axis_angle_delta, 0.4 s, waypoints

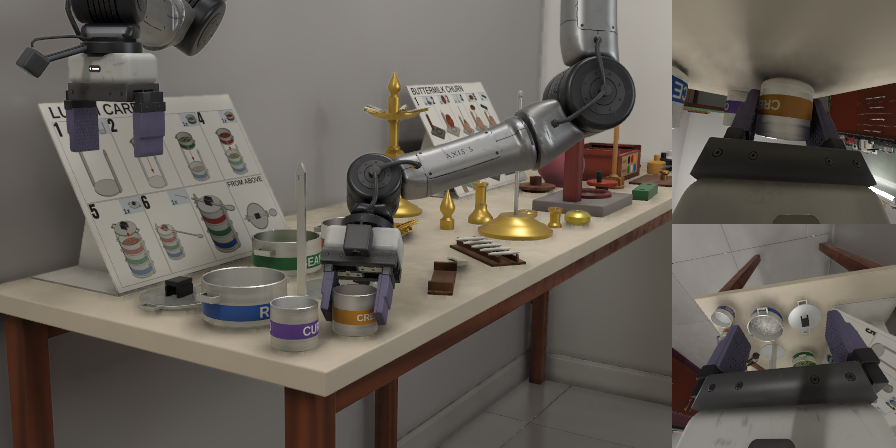R 611 -109 233, 0 0 -100, 3 -100 0, 94. L 446 120 30, 60 22 -77, -34 94 0, 55. Base. Camera 1327 684 331, -82 -55 -18, -56 83 0

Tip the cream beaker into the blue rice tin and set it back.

right position: 0.0 0.0 0.0; rotation: 0.99 0.11 0.04 0.4
left position: 0.0 0.0 0.3; rotation: -0.35 0.93 0.06 0.5; gripper: 5.1
base: 0.0 0.0 0.0
